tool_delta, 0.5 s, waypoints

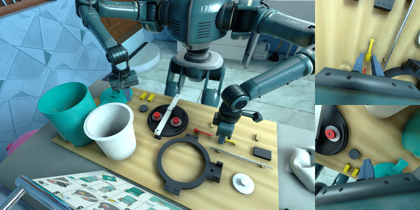R -173 481 554, 0 100 0, -95 0 -33, 0. L 202 554 366, 0 100 0, -44 0 -90, 23. Base. Camera 583, -6 70 72, 100 9 0

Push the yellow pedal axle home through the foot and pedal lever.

R498504503500501499501 L500500495500500500477 B500500500
